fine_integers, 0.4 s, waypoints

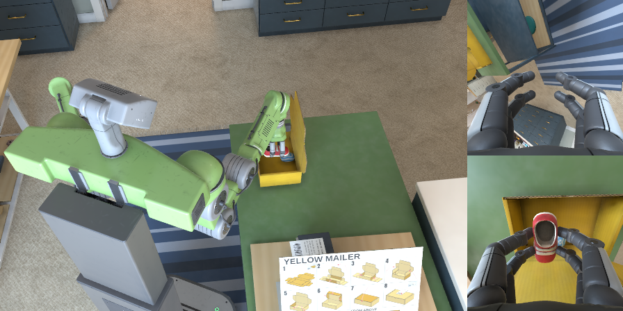R 587 -236 929, 0 -1 -100, 89 46 -1, 31, tips 19 -23 146, 18 24 146, -18 25 146, -18 -24 146. L 485 429 950, 28 -50 -82, -4 85 -53, 33, tips 18 24 146, 18 -24 147, -18 -24 146, -18 24 146. Base. Camera -533 -601 2350, 57 28 -78, 38 -92 -5
58710,-23648,92864,16311,26847,-96,3075,1863,-2286,14614,1842,2389,14621,-1842,2451,14614,-1842,-2417,14596,48479,42927,94975,-1687,27612,-7858,3255,1846,2426,14614,1842,-2429,14656,-1842,-2421,14634,-1842,2444,14621,0,0,0

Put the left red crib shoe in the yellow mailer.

58587,-23768,88059,16262,26830,3,1602,1861,-1356,14303,1842,1015,14180,-1842,1080,14176,-1842,-1067,14162,48423,42947,94995,-1680,27610,-7841,3238,1846,2422,14618,1842,-2489,14652,-1842,-2409,14639,-1842,2471,14627,4,20,0
